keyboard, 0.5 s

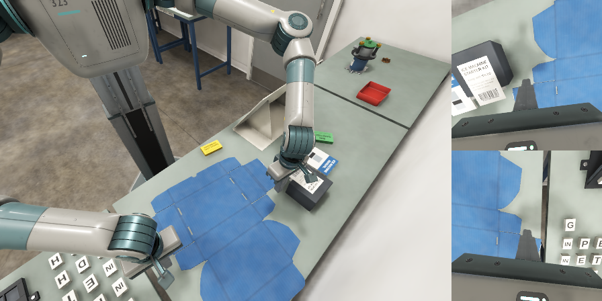R -174 656 113, 0 100 0, -83 0 -56, 0. L 186 656 352, 0 100 0, -83 0 -55, 0. Base. Camera 723, -1 78 63, 100 1 0

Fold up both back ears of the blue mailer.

R> d1 f49 w1 L> a4 f49 s3
